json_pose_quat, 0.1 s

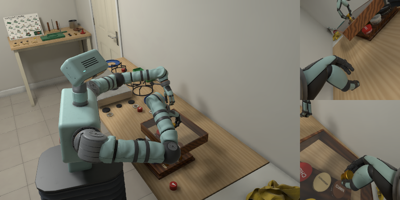R 475 24 158, 0 -1 -100, 100 4 0, 15, tips 13 23 104, 21 50 105, 6 51 105. L 559 359 88, 0 0 -100, -34 94 0, 27, tips 13 -19 105, 20 -59 105, 5 -59 105. Base. Camera 117 -1016 969, 19 84 -51, 97 -25 -4
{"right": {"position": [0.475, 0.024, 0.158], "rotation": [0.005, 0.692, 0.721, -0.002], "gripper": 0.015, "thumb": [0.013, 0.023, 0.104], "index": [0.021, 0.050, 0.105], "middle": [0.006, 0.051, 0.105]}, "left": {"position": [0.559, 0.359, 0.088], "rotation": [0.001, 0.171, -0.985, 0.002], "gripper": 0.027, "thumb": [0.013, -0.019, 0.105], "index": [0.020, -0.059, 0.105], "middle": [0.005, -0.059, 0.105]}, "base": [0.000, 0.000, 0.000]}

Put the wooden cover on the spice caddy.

{"right": {"position": [0.438, 0.013, 0.158], "rotation": [0.003, 0.689, 0.725, -0.010], "gripper": 0.000, "thumb": [0.014, 0.031, 0.102], "index": [0.019, 0.045, 0.104], "middle": [0.006, 0.049, 0.104]}}
